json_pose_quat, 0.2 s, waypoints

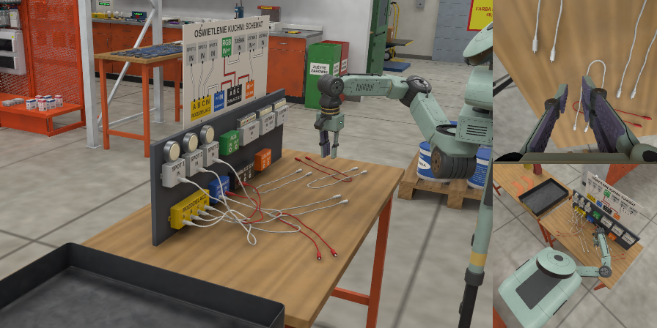R 637 -27 151, -4 -11 -99, 96 -27 -1, 22. Base. Camera 129 1771 729, 40 -86 -32, -90 -43 3
{"arm": {"position": [0.637, -0.027, 0.151], "rotation": [0.034, 0.794, 0.605, -0.050], "gripper": 0.022}, "base": [0.000, 0.000, 0.000]}

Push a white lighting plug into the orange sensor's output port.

{"arm": {"rotation": [0.035, 0.795, 0.604, -0.050]}, "base": [0.000, -0.030, 0.000]}
